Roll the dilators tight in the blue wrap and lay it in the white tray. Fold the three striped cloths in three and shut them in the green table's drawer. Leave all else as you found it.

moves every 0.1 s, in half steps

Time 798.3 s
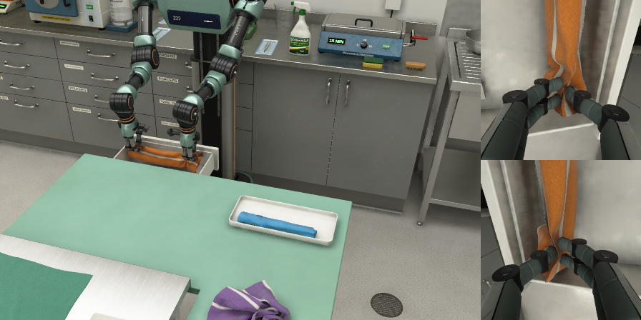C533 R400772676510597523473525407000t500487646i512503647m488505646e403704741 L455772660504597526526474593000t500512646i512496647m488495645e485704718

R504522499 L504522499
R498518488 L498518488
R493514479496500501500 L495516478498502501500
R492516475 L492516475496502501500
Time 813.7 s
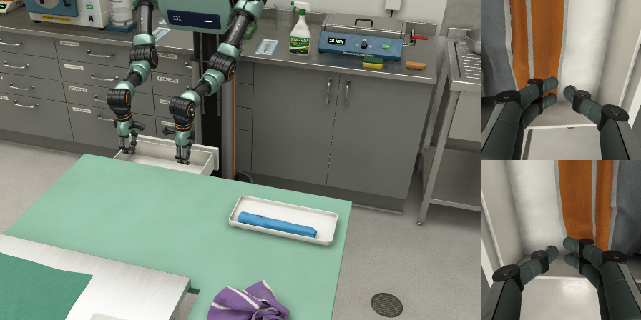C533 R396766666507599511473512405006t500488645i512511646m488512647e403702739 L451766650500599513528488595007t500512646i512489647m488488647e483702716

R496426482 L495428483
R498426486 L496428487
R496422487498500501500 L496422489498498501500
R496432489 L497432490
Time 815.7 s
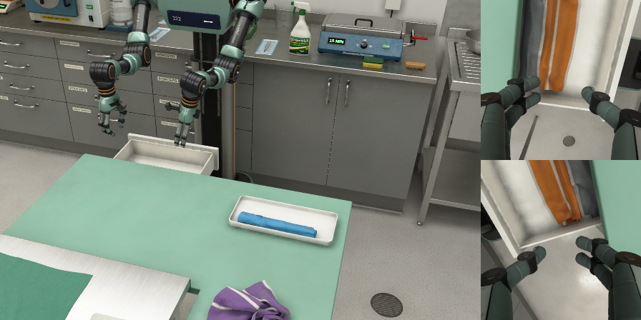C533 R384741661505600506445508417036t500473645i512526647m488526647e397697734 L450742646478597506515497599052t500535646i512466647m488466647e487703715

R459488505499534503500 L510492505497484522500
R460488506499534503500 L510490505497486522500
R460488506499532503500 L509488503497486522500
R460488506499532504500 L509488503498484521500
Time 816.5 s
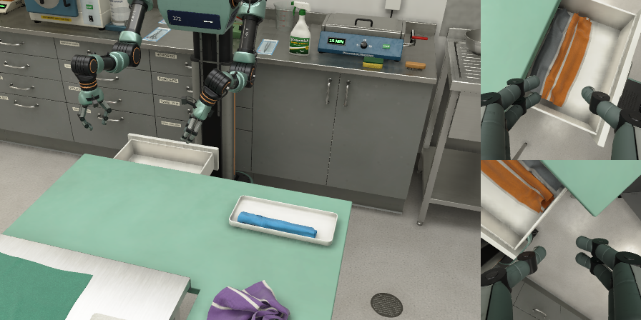C533 R366737662503600503412504453036t500473645i512527647m488526647e386697736 L454737646448585494492503600052t500535646i512466647m488466647e503712722

R458490507499532503500 L518480496497484522500
R458490507499532504500 L520478496497484522500
R458488507499534504500 L522476495497484522500
R458486507497534505500 L525472494497486522500
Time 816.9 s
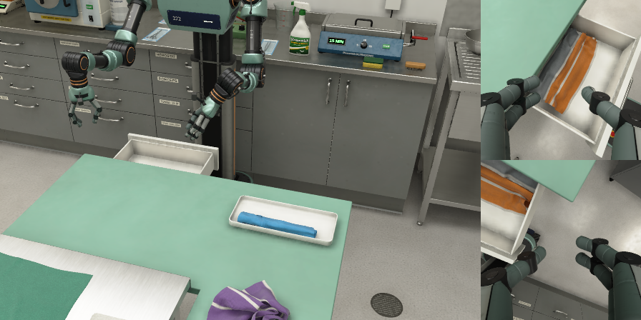C533 R358735663501600502404502473036t500473645i512527647m488526647e380696736 L457733644438577486481503598052t500535646i512466647m488466647e514714725

R459488509497532503500 L525472494497486522500
R459490509499530503500 L525472492497486522500
R463490508499528503500 L523474495498486520500
R471490507499524503500 L520476496499490515500
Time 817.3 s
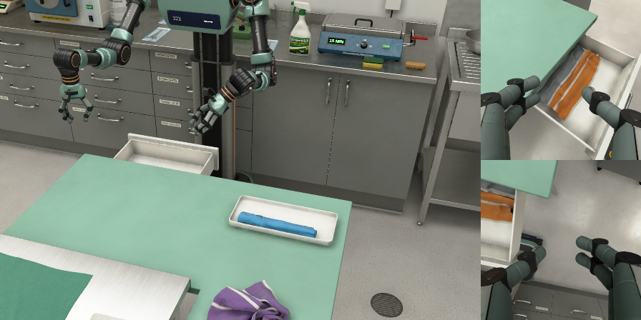C533 R349733664499600500400499498036t500473645i512527647m488526647e375695737 L462727642428566477470501595052t500535646i512466647m488466647e525715727

R475492506501518502500 L516480497499492511500
R483494505501512502500 L511486496499494509500
R490496503 L506492498
R497498503498504501500 L504496501499498503500
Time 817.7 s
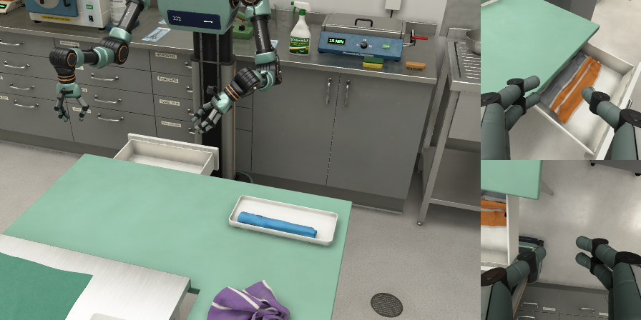C533 R346732665498600501400498505036t500473645i512527647m488526647e373694737 L464724641426562474467500594052t500535646i512466647m488466647e530714728

hold
R501498504500500500500
hold
R501498502
B503504502
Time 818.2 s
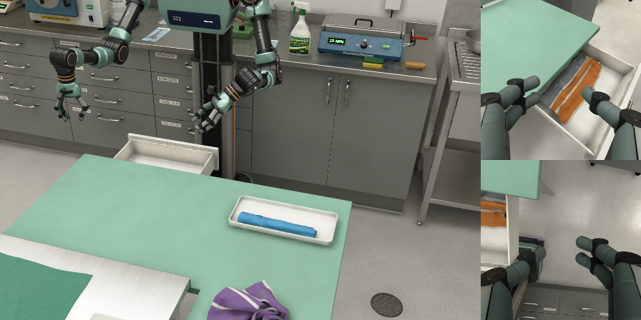C533 R346732665498600500400498506036t500473645i512527647m488526647e373694737 L464724641426561474466500594052t500535646i512466647m488466647e531714729

B509511506
B515520510
B521529514
B526536518
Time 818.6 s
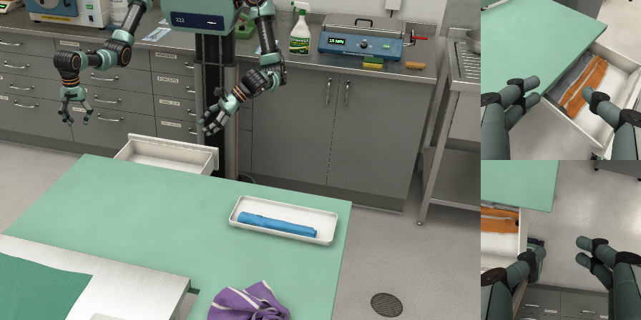C533 R354732655499600500400499503036t500473645i512527647m488526647e380694728 L473724634427562471464500593052t500535646i512466647m488466647e538714723

B531542522
B535547525
B537551526
B539554527
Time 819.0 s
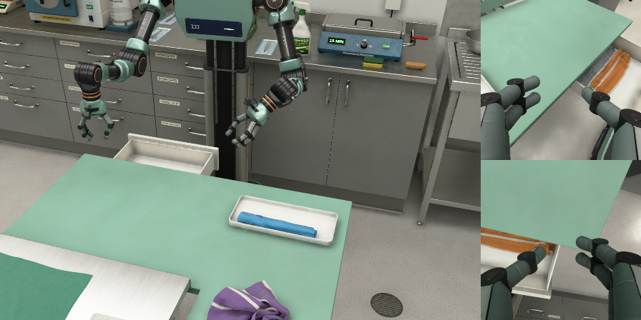C533 R380732628498600500400498496036t500473645i512527647m488526647e400694703 L501724616429562466457500590052t500535646i512466647m488466647e558714710

B540555528
B540556529
B540555529
B539553528
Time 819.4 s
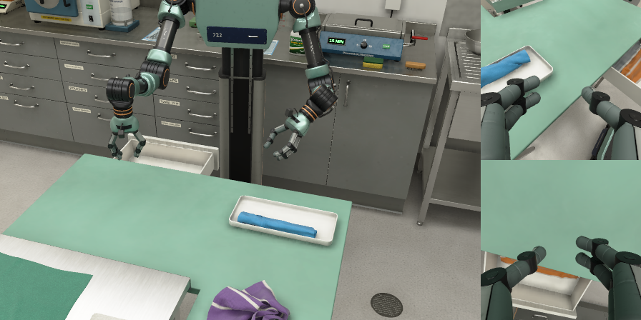C533 R413732599498600500401498488036t500473645i512527647m488526647e426694676 L534724597432561461450500587052t500535646i512466647m488466647e583714696

B537550526
B532544522
B528538519
B524532517
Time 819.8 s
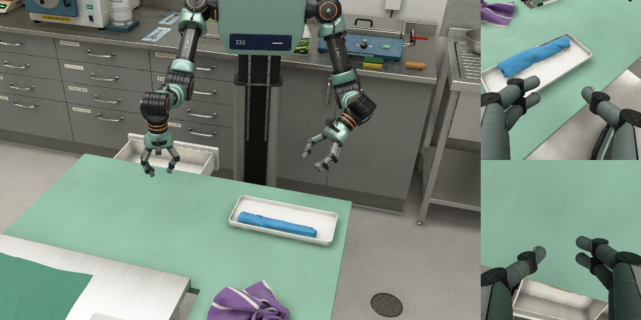C533 R442732578498600500402498481036t500473645i512527647m488526647e449694655 L563725584434561456444499583052t500535646i512466647m488466647e605714686

B518525513
B512516509
B506508504
B505502503
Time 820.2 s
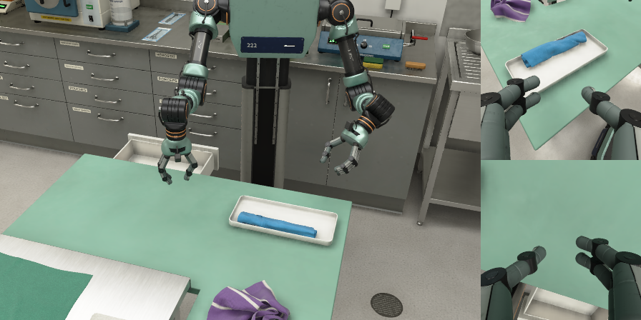C533 R454732569498600500402498478036t500473645i512527647m488526647e459694647 L575725579436561454442499581052t500535646i512466647m488466647e614714682

B511502506
B521504511
B532507516
B541509521
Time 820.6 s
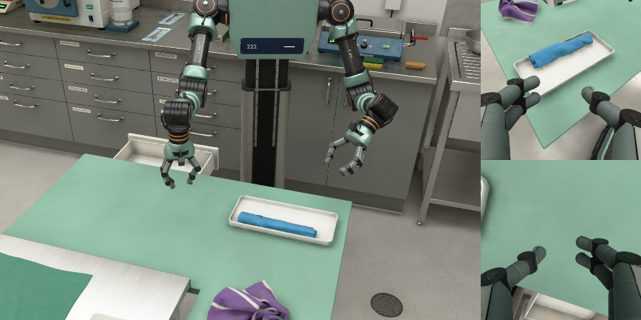C533 R459732561498600499403498475036t500473645i512527647m488526647e463694637 L579723574437561452439500579052t500535646i512466647m488466647e616714676

B548511525
B554512528
B558513531
B559513531
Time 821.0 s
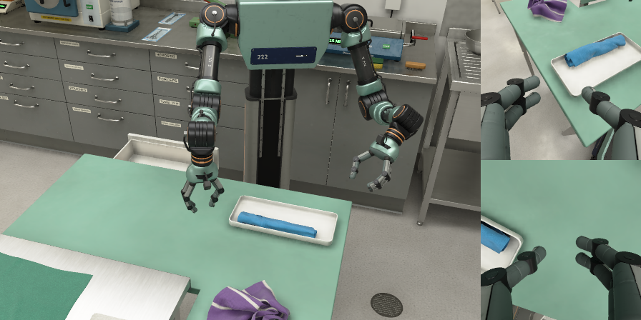C533 R479732533498600500405498468036t500473645i512527647m488526647e476694610 L597724556441561447433500574052t500535646i512466647m488466647e625714662

B561513532
B559513531
B554512529
L499498504 B548511526
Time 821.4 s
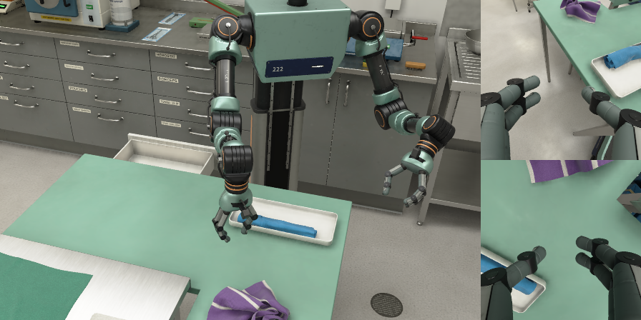C533 R503733503498600500409498459036t500473645i512527647m488526647e493694581 L619725537446562442427499568052t500535646i512466647m488466647e637714646

B542509523
B534507518
B524505513
B513503507
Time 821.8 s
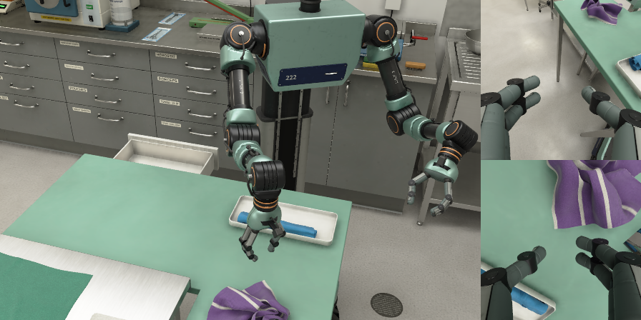C533 R519732488498600500411498454036t500473645i512527647m488526647e504695564 L633725528449561439423500564052t500535646i512466647m488466647e645714638

hold
hold
hold
hold
